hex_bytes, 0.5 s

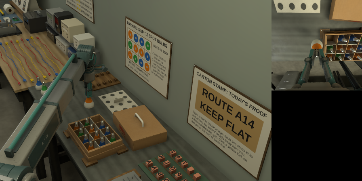R -221 875 1402, 0 100 0, 53 0 -85, 12. Base. Camera 1868, 1 52 85, 100 -2 0

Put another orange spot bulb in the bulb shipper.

828A7E810800800800FFF800800800
